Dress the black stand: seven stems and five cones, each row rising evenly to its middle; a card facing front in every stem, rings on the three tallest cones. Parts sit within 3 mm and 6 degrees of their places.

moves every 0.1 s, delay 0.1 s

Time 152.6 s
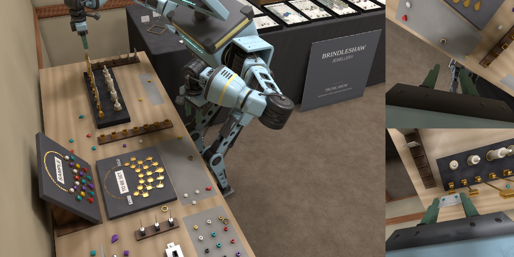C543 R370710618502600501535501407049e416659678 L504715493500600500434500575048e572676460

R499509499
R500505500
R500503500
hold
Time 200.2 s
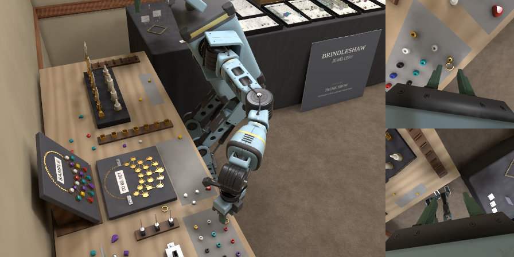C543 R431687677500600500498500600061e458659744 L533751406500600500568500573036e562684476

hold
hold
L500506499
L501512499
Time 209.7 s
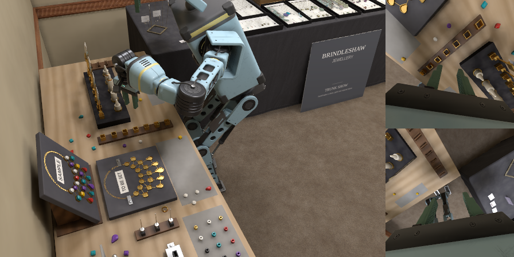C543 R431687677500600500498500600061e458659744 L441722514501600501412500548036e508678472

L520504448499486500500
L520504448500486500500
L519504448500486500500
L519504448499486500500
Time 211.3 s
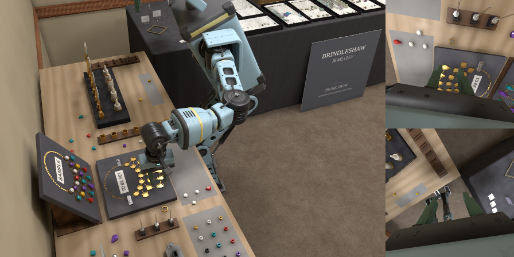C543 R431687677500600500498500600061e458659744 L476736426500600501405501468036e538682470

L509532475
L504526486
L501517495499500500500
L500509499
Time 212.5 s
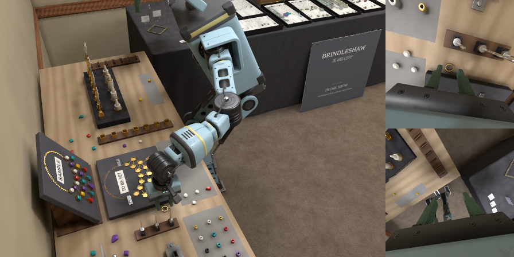C543 R431687677500600500498500600061e458659744 L479754417500600500407500463036e533685470

L500512501
L500507500
hold
hold
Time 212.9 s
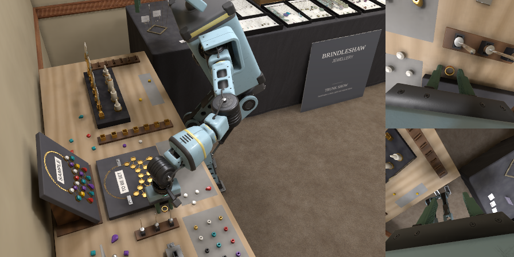C543 R431687677500600500498500600061e458659744 L479757417500600500407500463036e532686470

L500499500500500501464
hold
hold
hold
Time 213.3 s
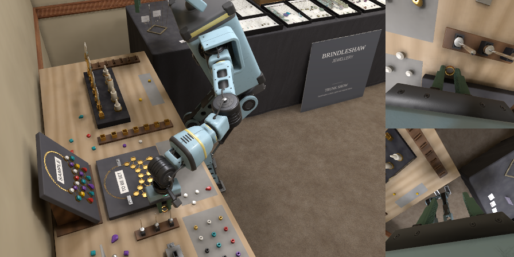C543 R431687677500600500498500600061e458659744 L479757417499600500407499463022e533685470

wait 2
L500486501
L498472504500501500500
L493462514500504500500
L488459525500507499500
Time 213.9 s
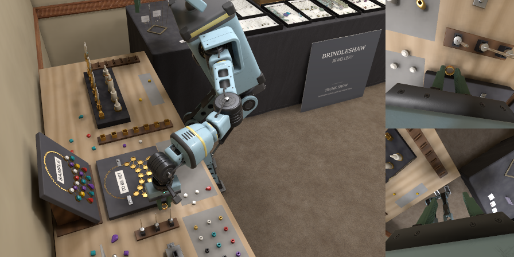C543 R431687677500600500498500600061e458659744 L478749418499600500407499464022e536683470

L485460533500510499500
L482464538500512500500
L480469542500513500500
L479475545501514500500
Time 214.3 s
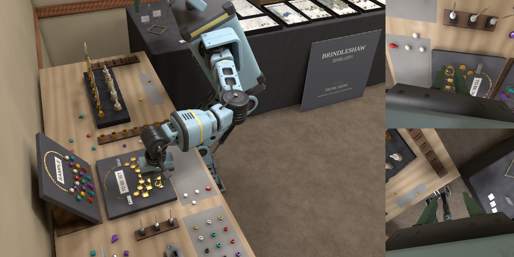C543 R431687677500600500498500600061e458659744 L471732433499600499402499479022e539681470

L477483548501516500500
L476490550501516500500
L476493551501516499500
L476493551501516500500
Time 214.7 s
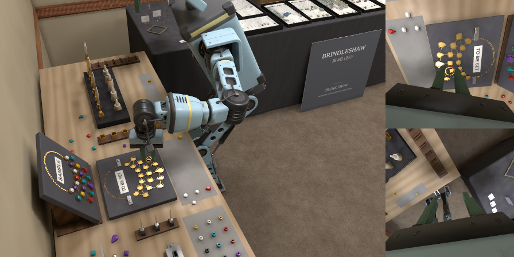C543 R431687677500600500498500600061e458659744 L462725454500600499400500502022e535681470

L476493552501516500500
L477494551500516500500e476500499
L477494550500516500500e473497500
L476493550501516500500
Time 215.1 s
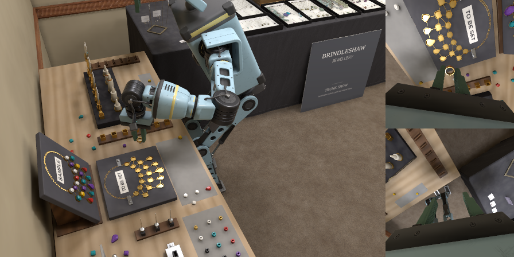C543 R431687677500600500498500600061e458659744 L452723473500600499403500523022e528682470

L476493551501516500500
L476493551500516500500
L477494551500516500500
L477494550501516500500
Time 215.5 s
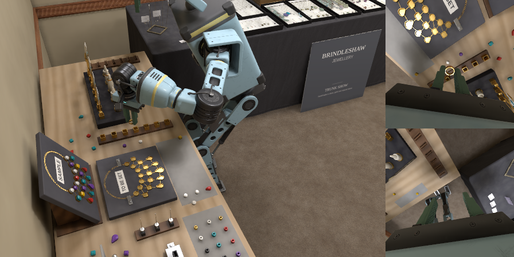C543 R431687677500600500498500600061e458659744 L441719498500600499412500548022e509681472

L476493550501516500500e457496514
L476493551500516500500e456494517
L477493551500516500500e457495520
L477494551501516500500e456497524
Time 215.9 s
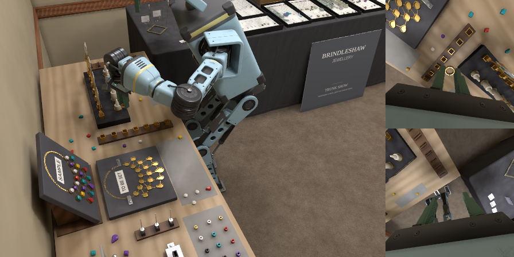C543 R431687677500600500498500600061e458659744 L431716520500600499426501568022e490680479

L476493550501516501500e459495526
L476494550500516501500
L476494551500516501500
L478500550501516500500e465488534
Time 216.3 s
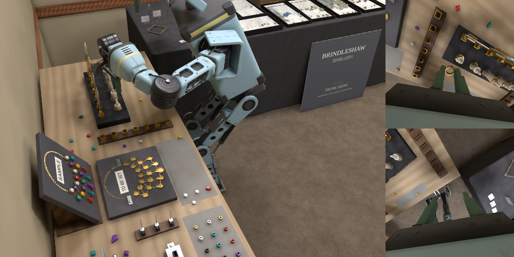C543 R431687677500600500498500600061e458659744 L420713542500600499445501584022e472678492

L479511546501514500500e471490532
L481522540500511501500
L487528529500507501500
L493528517
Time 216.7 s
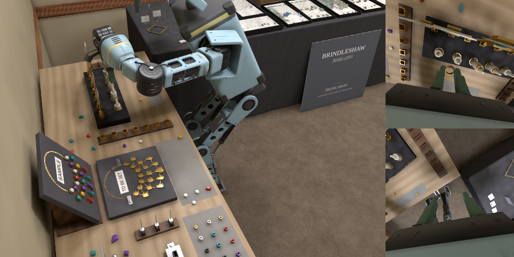C543 R431687677500600500498500600061e459658744 L411720561500600499462501593022e461678504

L497520506501500500500
L499512501
L500505499
L500503500
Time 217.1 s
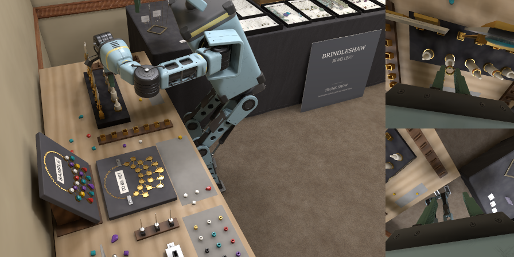C543 R431687677500600500498500600061e459658744 L410727563500600500463500593022e460681505

L500501500
hold
hold
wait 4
L500506500499500500500
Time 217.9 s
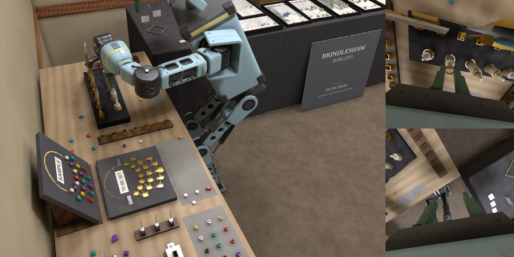C543 R431687677500600500498500600061e459658744 L410728563500600500463500593022e460681505

L500512500499500499500
L500515500
L500516500
L501515500
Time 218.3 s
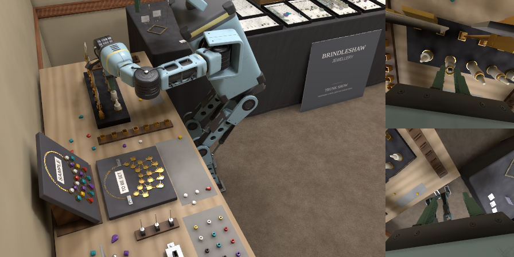C543 R431687677500600500498500600061e459658744 L410732563501600499463501593022e460684506

L501513500
hold
hold
L500501500
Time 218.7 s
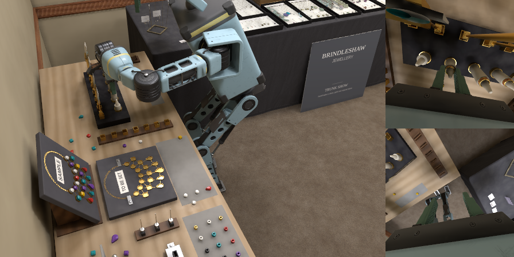C543 R431687677500600500498500600061e459658744 L410737563501600499463501593022e460686505

hold
L500501500500500500514
L500500500
L500498500
L500486500
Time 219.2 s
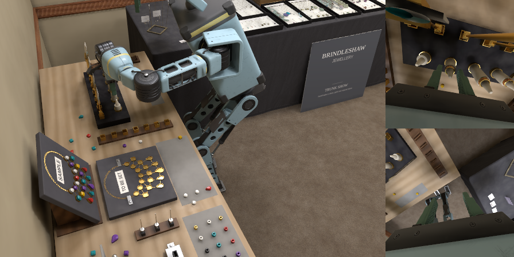C543 R431687677500600500498500600061e459658744 L410736563501600499463501593036e460686505

L503474501e499484500
L512466504e501480497
L522465508500500500524e502482497
L533471513e504486495
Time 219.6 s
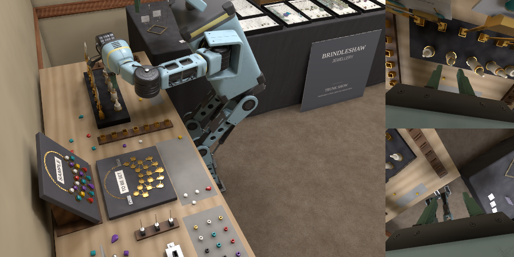C543 R431687677500600500498500600061e458659744 L415724565501600499463501593050e461679504

L541478517
L542486516
L536488514
L524493510
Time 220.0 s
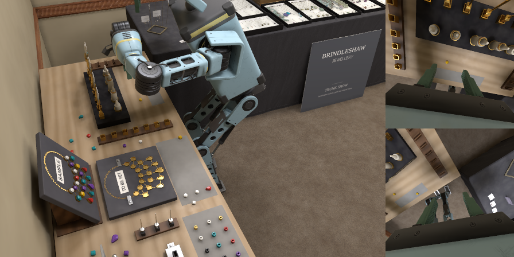C543 R431687677500600500498500600061e458659744 L432716572500600499463501593060e462675503

L514496506
hold
hold
hold
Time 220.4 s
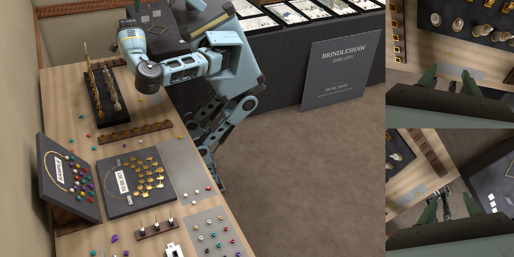C543 R431687677500600500498500600061e458659744 L436715573500600499463501593060e462675503

hold
hold
hold
hold
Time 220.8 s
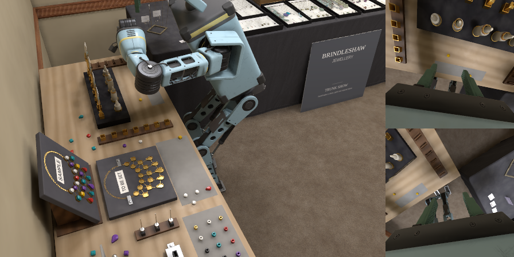C543 R431687677500600500498500600061e458659744 L436715573501600499463501593060e462675503

hold
hold
hold
hold
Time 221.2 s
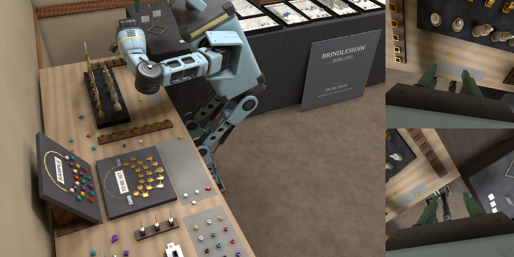C543 R431687677500600500498500600061e458659744 L436715573501600499463501593060e462675503

done
